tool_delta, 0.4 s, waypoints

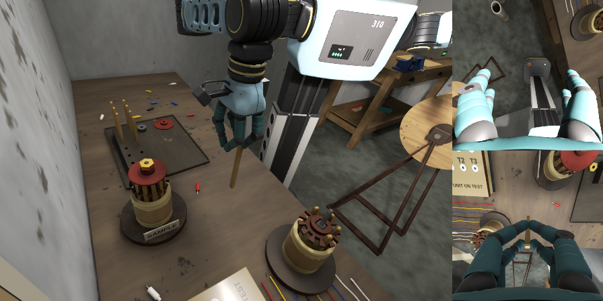R 46 265 354, 0 100 0, -55 0 83, 0, tips 19 -5 131, 19 8 130, -19 11 131, -19 -11 131. L 588 131 443, 0 100 -1, -100 0 -7, 112, tips 19 66 131, 19 -66 131, -19 -66 131, -19 66 131. Base. Camera 1390, 7 63 77, 99 -11 0

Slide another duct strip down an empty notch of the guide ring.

R438348473500500499500t500502499i500496499m500493498r500506498 L500499500500500500500 B500500500
